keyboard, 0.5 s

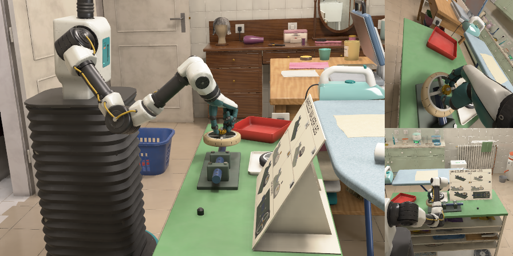R 77 478 1574, 0 100 0, 74 0 68, 30, tips 16 24 125, 24 70 125, 6 69 125, -10 40 60, -21 40 54. Base. Camera 588, -1 29 96, 100 4 0

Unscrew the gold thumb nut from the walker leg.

> a1 f1 w1 e55 z10 thumb -1 -3 0 index 0 1 0 middle 0 2 0 ring 0 0 4 little 0 0 5
